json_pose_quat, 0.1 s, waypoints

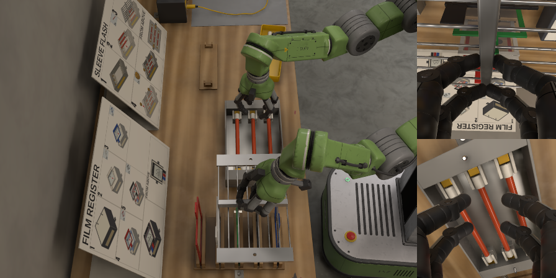R 543 56 112, 1 0 -100, -96 27 -1, 32, tips 19 -24 146, 18 24 146, -18 24 146, -18 -24 146. L 550 424 253, 47 3 -88, -9 100 -1, 8, tips 18 12 146, 18 -12 146, -18 -5 143, -18 5 143. Base. Camera 540 963 1349, 9 -54 -84, -99 -9 -4
{"right": {"position": [0.543, 0.056, 0.112], "rotation": [0.002, -0.604, 0.797, -0.003], "gripper": 0.032, "thumb": [0.019, -0.024, 0.146], "index": [0.018, 0.024, 0.146], "middle": [-0.018, 0.024, 0.146], "ring": [-0.018, -0.024, 0.146]}, "left": {"position": [0.550, 0.424, 0.253], "rotation": [0.244, -0.042, 0.969, 0.007], "gripper": 0.008, "thumb": [0.018, 0.012, 0.146], "index": [0.018, -0.012, 0.146], "middle": [-0.018, -0.005, 0.143], "ring": [-0.018, 0.005, 0.143]}, "base": [0.000, 0.000, 0.000]}

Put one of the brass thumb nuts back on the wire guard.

{"right": {"position": [0.536, 0.033, 0.111], "rotation": [0.002, -0.325, 0.946, -0.001], "gripper": 0.033, "thumb": [0.019, -0.025, 0.146], "index": [0.018, 0.025, 0.146], "middle": [-0.018, 0.025, 0.146], "ring": [-0.018, -0.025, 0.146]}, "left": {"position": [0.551, 0.423, 0.254], "rotation": [0.243, -0.042, 0.969, 0.008], "gripper": 0.000, "thumb": [0.019, -0.007, 0.136], "index": [0.019, 0.012, 0.134], "middle": [-0.018, 0.012, 0.134], "ring": [-0.018, -0.012, 0.134]}}
